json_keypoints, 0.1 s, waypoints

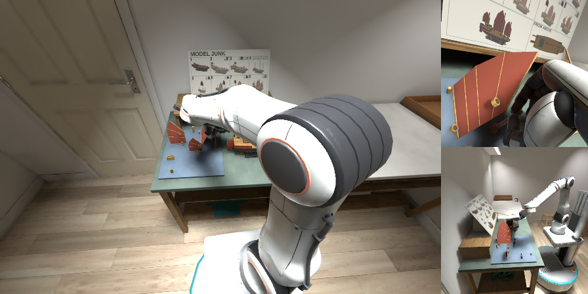R 607 88 106, 10 -1 -100, 71 -70 8, 0, tips 24 53 154, 26 77 156, 9 62 97, -14 57 87, -30 57 78. Base. Head -8 47. Camera 20 146 648, 67 -10 -73, -14 -99 0
{"arm": {"points": [595.5, 88.8, 225.2, 600.2, 94.8, 105.0, 614.5, 80.8, 106.5], "thumb": [24.1, 52.7, 153.7], "index": [26.2, 76.8, 156.4], "middle": [9.0, 62.0, 97.1], "ring": [-13.9, 57.2, 87.1], "little": [-29.9, 57.1, 78.2]}, "base": [0.0, 0.0, 0.000], "head": [-0.140, 0.822]}

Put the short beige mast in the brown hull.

{"arm": {"points": [595.3, 88.7, 226.7, 600.0, 94.7, 106.6, 614.3, 80.8, 108.1], "thumb": [25.2, 56.2, 151.8], "index": [27.4, 72.4, 153.8], "middle": [8.9, 62.0, 93.1], "ring": [-13.9, 58.3, 83.1], "little": [-29.9, 58.1, 75.2]}, "base": [0.0, -0.2, 0.000], "head": [-0.139, 0.810]}
